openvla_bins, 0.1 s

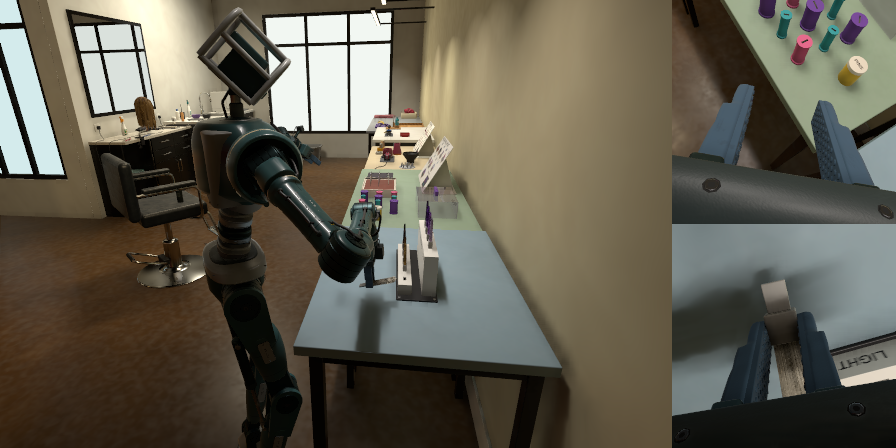R 99 165 1121, 11 92 37, 23 -38 89, 21. L -95 -274 1703, 59 37 72, 68 25 -69, 44. Base. Camera 619, -2 -93 -36

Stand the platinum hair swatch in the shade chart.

136 124 131 124 136 104 23 128 128 128 128 128 128 102 128 128 128
